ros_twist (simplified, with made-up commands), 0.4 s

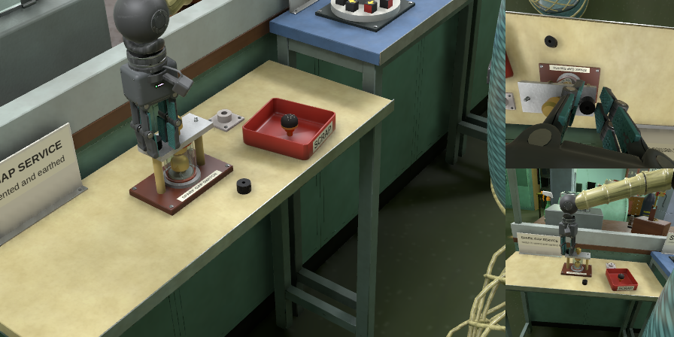R 719 165 134, 1 1 -100, 44 90 1, 30. Base. Camera 11 1174 918, 38 -72 -58, -90 -43 -6

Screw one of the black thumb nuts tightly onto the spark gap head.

twist: {linear: {x: -0.002, y: -0.020, z: 0.000}, angular: {x: -0.02, y: -0.02, z: 1.44}}
gripper: {position: 0.000}
cmd_vel: {linear: {x: 0.000, y: 0.000}, angular: {z: 0.000}}
